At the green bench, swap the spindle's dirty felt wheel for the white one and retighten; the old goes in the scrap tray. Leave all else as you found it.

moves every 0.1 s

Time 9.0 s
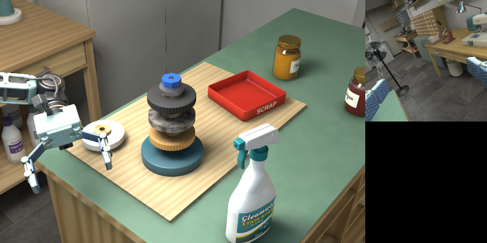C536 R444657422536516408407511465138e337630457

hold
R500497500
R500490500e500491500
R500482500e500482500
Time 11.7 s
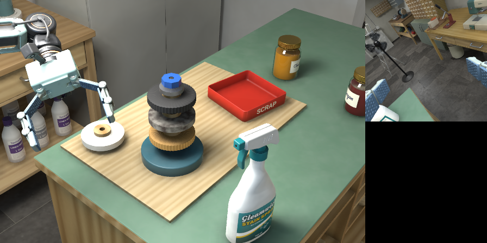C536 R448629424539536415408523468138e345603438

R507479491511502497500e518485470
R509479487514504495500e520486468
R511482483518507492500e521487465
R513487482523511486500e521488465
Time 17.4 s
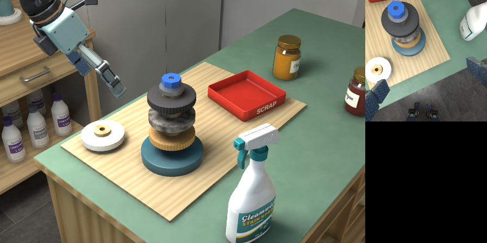C536 R457620457542589518561487422138e354593412

B494528486
B493530485
B492531484
R499500500 B492532483
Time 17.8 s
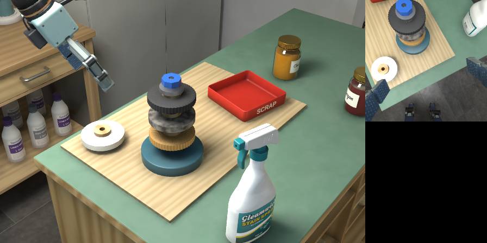C536 R451620463543589516557487419138e346593422

B492534482
B492536481
B491537481
B491538481
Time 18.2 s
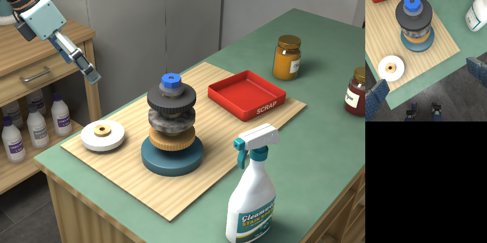C536 R444621470544589513553487416138e337593435

B491538481
B491539480
B491539479
B491540479
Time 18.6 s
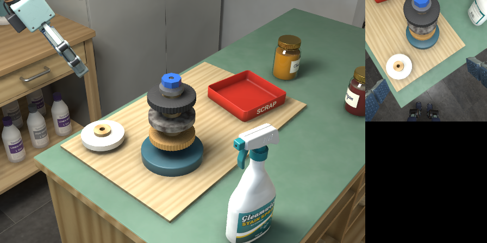C536 R437621478544589510547487413138e329593450

B491539480
B491539480
B491538480
B491538480
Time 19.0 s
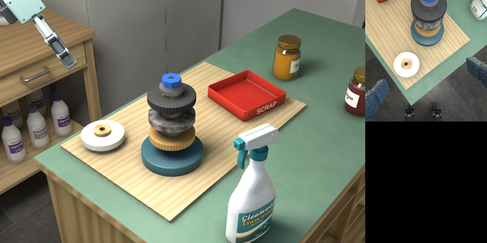C536 R432621485545589508542487410138e321593466

B491537481
B491537482
B492535482
B492533483
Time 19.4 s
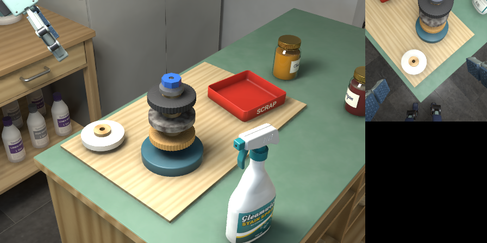C536 R426621495545589505536487408138e314593480

B492532483
B493530484
B493528486
B494527487
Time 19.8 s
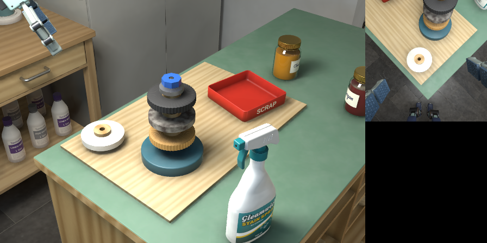C536 R422621502545589503532487406138e310593493

B494524487
B495522488
B495520490
B496517492
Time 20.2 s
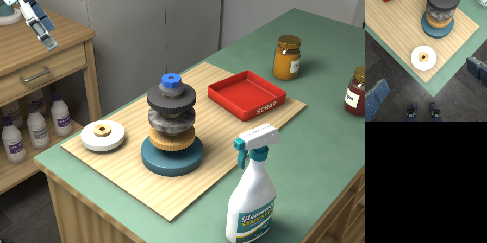C536 R419621507545589501529487405138e307593503

B496514492
B497512493
B498509495
B498507497
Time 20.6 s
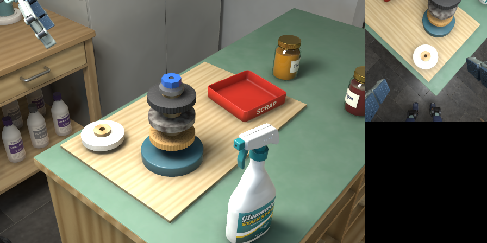C536 R418621510545589500527487405138e305593508

hold
hold
hold
hold
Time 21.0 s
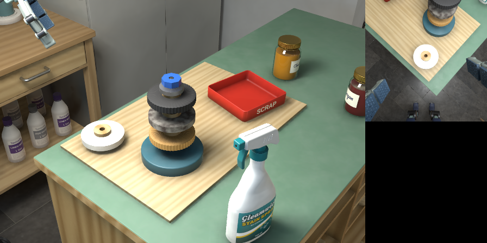C536 R418621510545589500527487405138e305593509

hold
hold
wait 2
B501502498
B503505495
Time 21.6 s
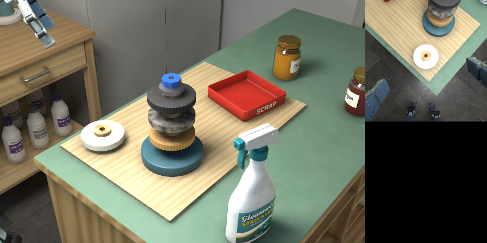C536 R418620510546589500527487405138e305593509

B504508492
B506511489
B508514487
B509517484
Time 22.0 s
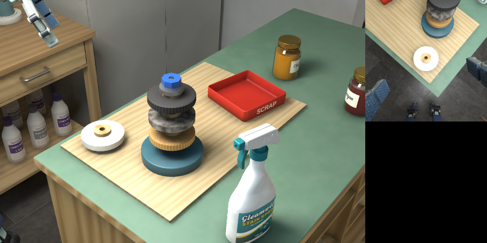C536 R421621511546589499523487404138e308593513

B511520481
B512523478
B514525476
B515527473
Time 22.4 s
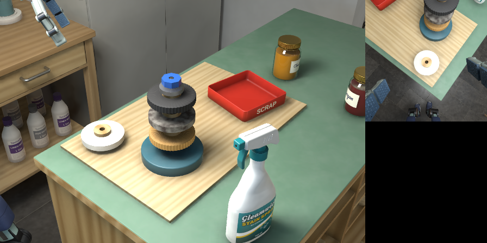C536 R426621513545589496516487402138e313593522

B516529472
B517531470
B518533468
B519534467
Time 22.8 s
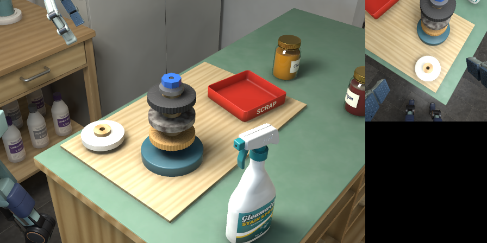C536 R434621514545589491507487401138e322593534

B520536465
B521537464
B521537464
B521537464
